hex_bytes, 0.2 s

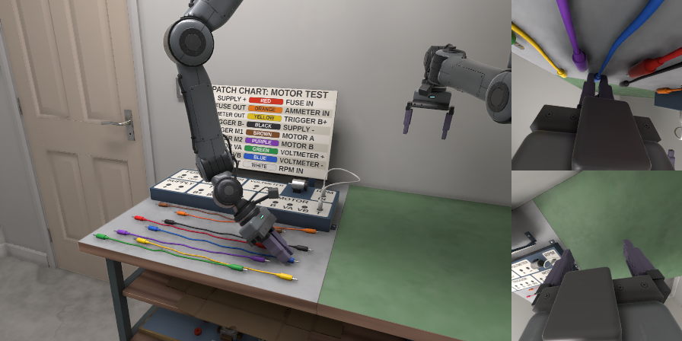R 510 232 979, -2 100 2, 86 2 -51, 94. L 77 474 694, 69 67 -27, 36 0 93, 11. Base. Camera 1353, 0 34 94, 100 -1 0

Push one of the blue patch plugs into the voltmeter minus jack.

800800800800800800000800800800800800800FEB800800800
